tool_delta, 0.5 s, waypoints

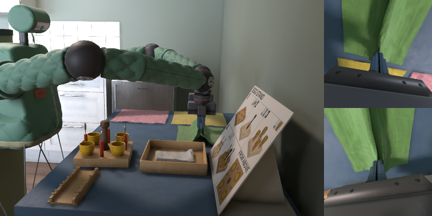R 165 366 1220, 0 100 0, 99 0 -10, 2. L 186 367 1418, 0 100 0, -100 0 10, 2. Base. Camera 419, 0 22 98, 100 -2 0

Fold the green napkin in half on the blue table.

R500509441500499501498 L500491441500500500498 B500500500
